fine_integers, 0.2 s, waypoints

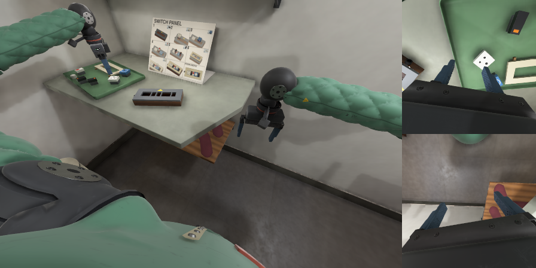R 531 -12 807, -2 -1 -100, -21 98 0, 110. L 593 782 900, 0 -1 -100, 57 82 -1, 64. Base. Camera 131 37 1199, 61 27 -74, 41 -91 0
53089,-1215,80654,3324,-31058,81,11000,59344,78225,89967,9409,29956,-149,6362,0,0,0

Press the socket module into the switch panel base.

53060,-1257,80645,3323,-31061,80,11000,60719,80000,89984,13248,28486,12,6362,0,-24,-4
